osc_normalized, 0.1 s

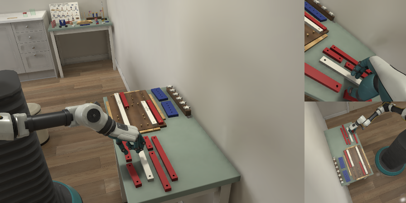R 432 -561 66, 9 -2 -100, 95 -29 10, 27, tips 15 26 125, 23 68 125, 6 68 126, -10 40 66, -21 39 60. Base. Camera 151 -1215 663, 44 75 -49, 85 -52 -4

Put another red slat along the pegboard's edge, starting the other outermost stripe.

[-0.045, -0.089, -0.019, -0.001, -0.003, 0.045, 0.45, 0.000, 0.000, 0.000, 0.000, 0.000, 0.000, 0.000, 0.000, 0.000, 0.000, 0.000, 0.000, 0.000, 0.000, 0.000, 0.000, 0.000, 0.000]
